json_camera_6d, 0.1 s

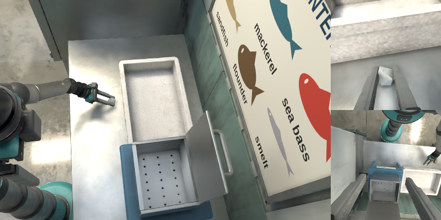R -221 74 465, -11 42 90, -16 -90 40, 80. L -262 -45 1376, 70 27 66, 6 90 -43, 27. Camera 1267, 11 -43 -90
{"right": {"position": [-0.221, 0.074, 0.465], "rotation": [-0.980, 0.101, -0.171, -0.163, -0.900, 0.404], "gripper": 0.080}, "left": {"position": [-0.262, -0.045, 1.376], "rotation": [0.714, -0.344, -0.610, 0.064, 0.899, -0.432], "gripper": 0.027}}

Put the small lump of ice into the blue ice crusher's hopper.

{"right": {"position": [-0.221, 0.073, 0.465], "rotation": [-0.980, 0.101, -0.170, -0.163, -0.900, 0.405], "gripper": 0.080}, "left": {"position": [-0.266, -0.047, 1.360], "rotation": [0.715, -0.328, -0.617, 0.007, 0.886, -0.464], "gripper": 0.000}}
